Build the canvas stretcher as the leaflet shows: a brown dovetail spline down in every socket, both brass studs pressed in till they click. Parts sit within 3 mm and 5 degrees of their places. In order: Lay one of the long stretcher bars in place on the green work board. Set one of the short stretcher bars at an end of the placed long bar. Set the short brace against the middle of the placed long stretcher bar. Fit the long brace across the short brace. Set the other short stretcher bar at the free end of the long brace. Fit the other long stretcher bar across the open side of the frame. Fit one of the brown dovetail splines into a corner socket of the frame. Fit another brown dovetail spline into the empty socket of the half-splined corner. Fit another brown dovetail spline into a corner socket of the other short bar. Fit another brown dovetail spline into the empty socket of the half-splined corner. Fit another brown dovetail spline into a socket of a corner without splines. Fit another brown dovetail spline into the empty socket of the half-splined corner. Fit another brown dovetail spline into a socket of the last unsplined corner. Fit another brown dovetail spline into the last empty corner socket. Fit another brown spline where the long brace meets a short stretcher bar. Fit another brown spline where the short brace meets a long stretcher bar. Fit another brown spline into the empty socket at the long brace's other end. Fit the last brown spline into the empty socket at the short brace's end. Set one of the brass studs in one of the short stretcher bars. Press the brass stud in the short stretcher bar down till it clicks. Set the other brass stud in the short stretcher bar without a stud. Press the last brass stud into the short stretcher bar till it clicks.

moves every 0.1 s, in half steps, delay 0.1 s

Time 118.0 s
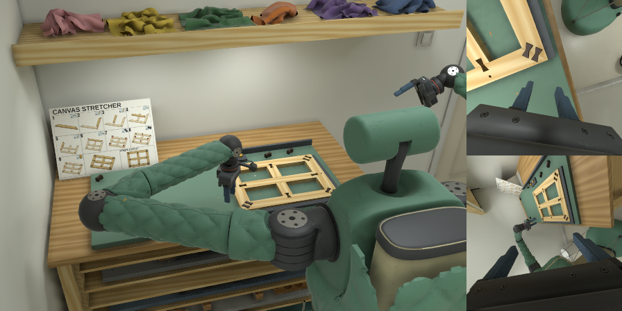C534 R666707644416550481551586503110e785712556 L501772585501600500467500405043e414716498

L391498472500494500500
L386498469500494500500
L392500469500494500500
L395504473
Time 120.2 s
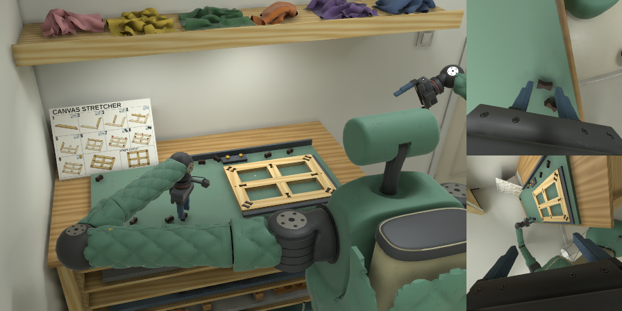C534 R666707644416550481551586503110e785713556 L462784576500600500473500404043e410716461

hold
L499498496500500500474
hold
hold
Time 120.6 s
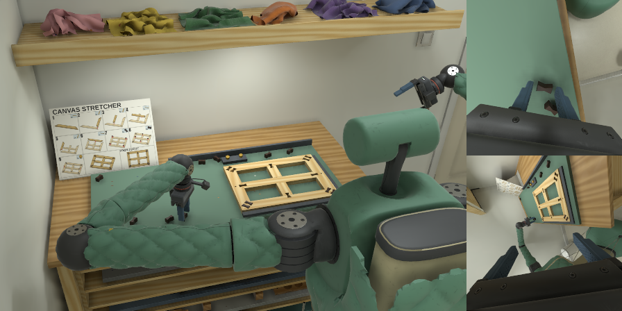C534 R666707644416550481551586503110e785713556 L462786576500600500473500404043e410716461

hold
hold
hold
L502492498
L502468498
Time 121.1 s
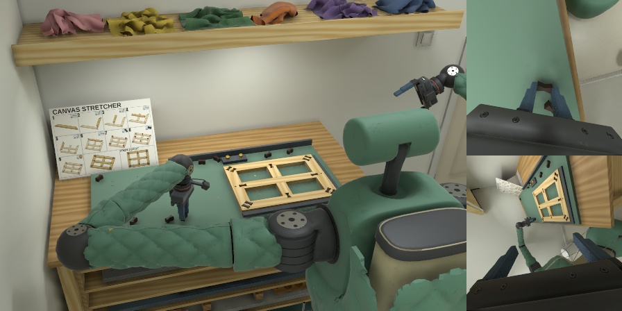C534 R666707644416550481551586503110e785713556 L462786576500600500473500404028e410716461

L505444503
L530438522500496500500
L557444542500490500500
L579464558500482500500
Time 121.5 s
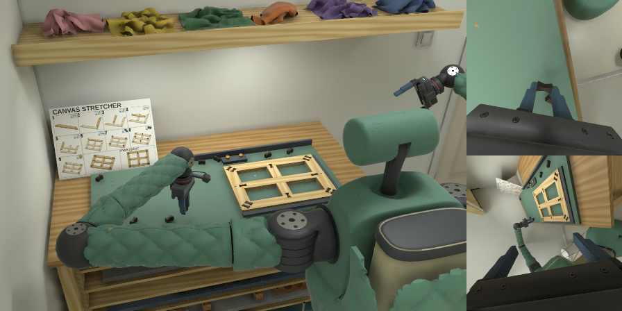C534 R666707643416550481551586503110e785713556 L465777577500600500474500403028e410715464

L586484564500474500500
L591494565500470500500e514502624
L591496565500470500500e521500627
L591498565500470500500e524504622
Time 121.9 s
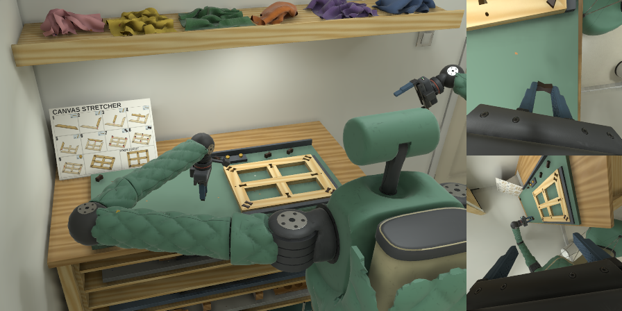C534 R666707644416550481551586503110e785712556 L482772591500600500491500400028e411715486

L589498566502470498500e531506620
L589496568502468500500
L589496566502468500500
L591500565500470500500
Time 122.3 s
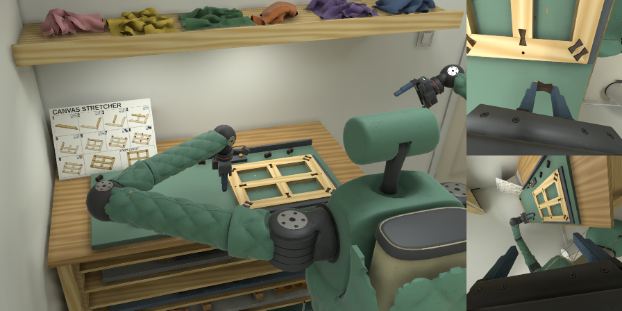C534 R666707644416550481551586503110e785712556 L504772607500600500516500401028e420716516

L589498566500470500500e553506613
L589498566502470500500e560504611
L589496566502468500500e563502607
L588498564502470500500
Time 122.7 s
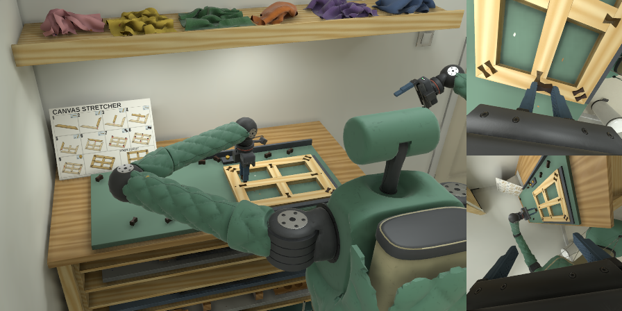C534 R666707644416550481551586503110e785712556 L520772620500600499535500406028e428717534

L586498564502470500500
L589496566502470500500
L589498566500468500500e581508592
L586498564500470500500e584504588
